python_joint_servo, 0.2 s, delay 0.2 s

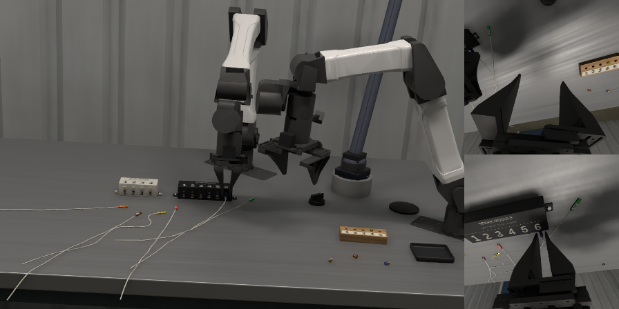R joints 28 -3 128 41 88 -8, 291 -179 32, 21 15 -97, -59 81 0, 13. L joints 50 23 77 76 90 51, 268 2 116, 3 -4 -100, -3 100 -4, 75. Camera 1677 798 699, -78 -54 -32, -59 81 6
right.servo_j([0.482, -0.057, 2.231, 0.709, 1.531, -0.146])
right.gripper.move(0.013)
left.servo_j([0.865, 0.408, 1.348, 1.333, 1.565, 0.894])
left.gripper.move(0.075)

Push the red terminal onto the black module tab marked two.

right.servo_j([0.478, -0.057, 2.192, 0.749, 1.531, -0.146])
